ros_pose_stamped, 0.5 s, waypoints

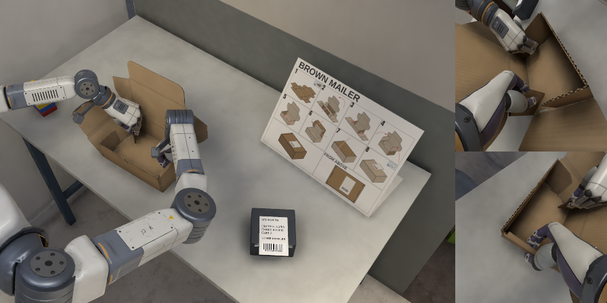R 575 -14 33, 4 -37 -93, -10 92 -37, 6, tips 16 35 123, 23 56 123, 6 56 122, -10 43 56, -22 42 51. L 596 187 45, 20 5 -98, -28 96 -1, 0, tips 18 -45 123, 16 -56 125, 7 -46 60, -10 -43 56, -22 -42 50. Base. Camera -1 -675 1219, 48 38 -79, 63 -78 0
right_pose: {position: {x: 0.5754, y: -0.0142, z: 0.0328}, orientation: {x: -0.053, y: 0.981, z: -0.187, w: 0.013}}
right_gripper: {position: 0.0063}
right_thumb: {thumb_x: 0.0157, thumb_y: 0.0350, thumb_z: 0.1226}
right_index: {index_x: 0.0227, index_y: 0.0562, index_z: 0.1234}
right_middle: {middle_x: 0.0065, middle_y: 0.0564, middle_z: 0.1220}
right_ring: {ring_x: -0.0102, ring_y: 0.0432, ring_z: 0.0560}
right_little: {little_x: -0.0219, little_y: 0.0419, little_z: 0.0511}
left_pose: {position: {x: 0.5962, y: 0.1869, z: 0.0450}, orientation: {x: -0.140, y: 0.984, z: 0.009, w: 0.105}}
left_gripper: {position: 0.0000}
left_thumb: {thumb_x: 0.0178, thumb_y: -0.0447, thumb_z: 0.1235}
left_index: {index_x: 0.0160, index_y: -0.0560, index_z: 0.1254}
left_middle: {middle_x: 0.0067, middle_y: -0.0457, middle_z: 0.0597}
left_ring: {ring_x: -0.0099, ring_y: -0.0432, ring_z: 0.0561}
left_little: {little_x: -0.0216, little_y: -0.0419, little_z: 0.0499}
base: {forward: 0.0000, left: 0.0000, turn_left: 0.000}

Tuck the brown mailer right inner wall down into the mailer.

right_pose: {position: {x: 0.5771, y: -0.0095, z: 0.0172}, orientation: {x: -0.055, y: 0.980, z: -0.190, w: 0.010}}
right_gripper: {position: 0.0000}
right_thumb: {thumb_x: 0.0187, thumb_y: 0.0597, thumb_z: 0.1127}
right_index: {index_x: 0.0216, index_y: 0.0487, index_z: 0.1203}
right_middle: {middle_x: 0.0055, middle_y: 0.0500, middle_z: 0.1197}
right_ring: {ring_x: -0.0107, ring_y: 0.0427, ring_z: 0.0562}
right_little: {little_x: -0.0214, little_y: 0.0415, little_z: 0.0520}
left_pose: {position: {x: 0.5953, y: 0.1876, z: 0.0266}, orientation: {x: -0.136, y: 0.987, z: 0.012, w: 0.087}}
left_thumb: {thumb_x: 0.0193, thumb_y: -0.0714, thumb_z: 0.1101}
left_index: {index_x: 0.0221, index_y: -0.0266, index_z: 0.1103}
left_middle: {middle_x: 0.0065, middle_y: -0.0451, middle_z: 0.0623}
left_ring: {ring_x: -0.0101, ring_y: -0.0433, ring_z: 0.0560}
left_little: {little_x: -0.0217, little_y: -0.0421, little_z: 0.0505}
